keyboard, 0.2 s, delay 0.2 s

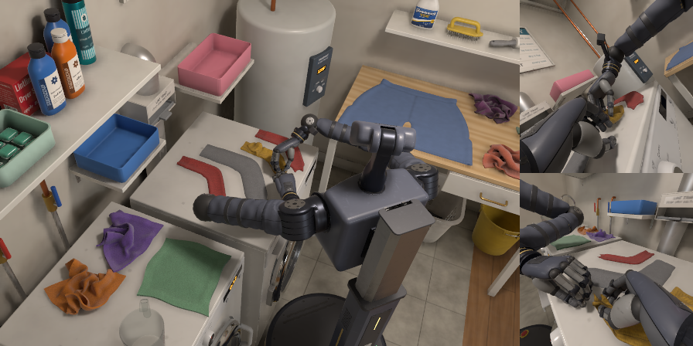R 167 1331 1338, -2 80 -60, -98 -14 -15, 5, tips 16 39 123, 21 59 125, 4 60 125, -13 55 122, -27 57 109. L 177 1346 1277, -11 76 64, 12 65 -75, 15, tips 15 -32 125, 21 -62 125, 4 -62 125, -12 -62 122, -28 -65 110. Base. Camera 2224, 4 71 70, 100 -6 0

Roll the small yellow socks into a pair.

R> r1 w1 k2 x5 L> f1 w2 k1 x1
